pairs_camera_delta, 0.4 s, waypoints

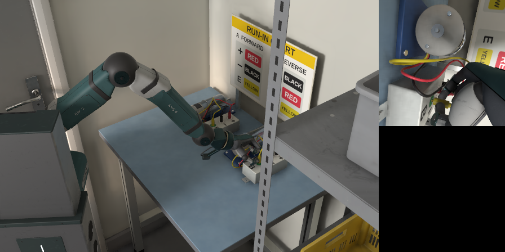R 247 119 1510, 70 71 0, 56 -56 61, 0, tips 16 34 107, 18 55 110, 6 45 62. Base. Camera 1074, -3 -80 -60

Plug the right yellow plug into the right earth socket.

position x=+0 y=+12 z=+8 rotation rx=-0.3 ry=-0.4 rz=+0.7 grip=-1 thumb thumb_x=+4 thumb_y=+22 thumb_z=-14 index index_x=+6 index_y=-23 index_z=-18 middle middle_x=+0 middle_y=+1 middle_z=-1 | base forward=+1 left=+0 turn_left=+0.0
